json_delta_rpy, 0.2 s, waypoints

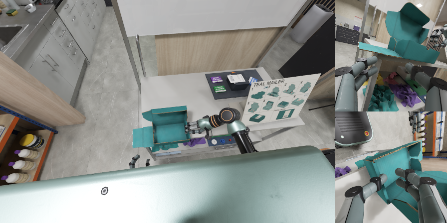R 342 -158 105, 6 64 -76, 18 74 64, 15, tips 0 -16 146, 12 16 147, -12 17 146. L 240 126 -5, 90 -42 13, -44 -87 25, 55, tips 0 37 145, 12 -35 147, -12 -35 147. Base. Head -7 60. Camera 116 -9 754, 49 -6 -87, -12 -99 0

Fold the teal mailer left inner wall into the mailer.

{"right": {"position": {"x": -0.2, "y": 13.9, "z": 6.9}, "rotation": {"roll": 0.2, "pitch": 3.6, "yaw": -8.1}, "grip": 0.06, "thumb": {"thumb_x": 0.0, "thumb_y": 4.5, "thumb_z": 0.0}, "index": {"index_x": 0.0, "index_y": -5.0, "index_z": 0.0}, "middle": {"middle_x": 0.0, "middle_y": -4.0, "middle_z": 0.0}}, "left": {"position": {"x": 6.5, "y": 0.5, "z": -14.1}, "rotation": {"roll": 0.1, "pitch": 0.4, "yaw": -0.2}, "thumb": {"thumb_x": 0.0, "thumb_y": -0.2, "thumb_z": 0.0}, "index": {"index_x": 0.0, "index_y": -0.3, "index_z": 0.0}, "middle": {"middle_x": 0.0, "middle_y": -0.3, "middle_z": 0.0}}}
